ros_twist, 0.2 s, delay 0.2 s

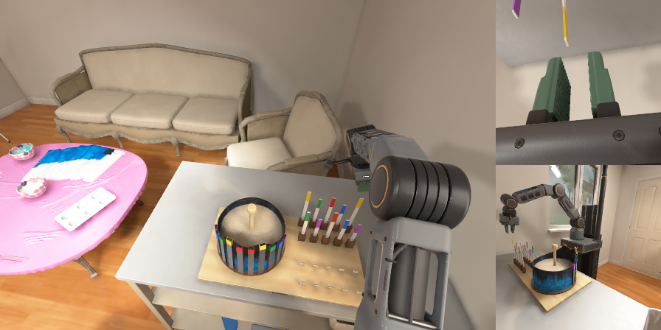R 600 -110 1026, 1 -32 -95, 100 1 1, 20. Base. Camera 23 180 1574, 74 12 -66, 16 -99 0

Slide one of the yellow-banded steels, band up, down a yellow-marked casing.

twist: {linear: {x: -0.033, y: -0.027, z: -0.051}, angular: {x: 0.00, y: 0.00, z: 0.00}}
gripper: {position: 0.020}
cmd_vel: {linear: {x: 0.000, y: 0.000}, angular: {z: 0.00}}
